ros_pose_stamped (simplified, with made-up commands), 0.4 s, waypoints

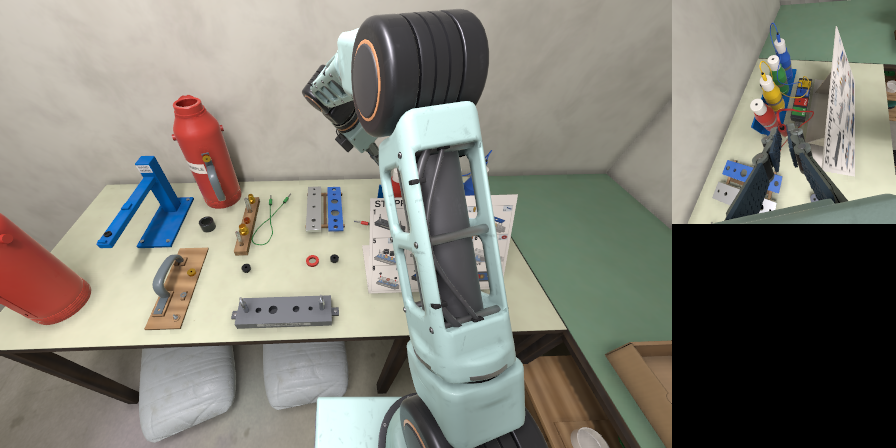R 651 7 338, 28 -54 -79, -89 -47 0, 12. Base. Head 0 47. Camera 0 135 782, 68 0 -73, 0 -100 0
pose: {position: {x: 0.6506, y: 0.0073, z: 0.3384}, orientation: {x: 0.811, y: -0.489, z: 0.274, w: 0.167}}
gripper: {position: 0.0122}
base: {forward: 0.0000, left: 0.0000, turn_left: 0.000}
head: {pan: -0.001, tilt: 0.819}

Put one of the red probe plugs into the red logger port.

pose: {position: {x: 0.6640, y: -0.0934, z: 0.2362}, orientation: {x: 0.718, y: -0.610, z: 0.257, w: 0.215}}
gripper: {position: 0.0000}
base: {forward: 0.0000, left: -0.0001, turn_left: 0.000}
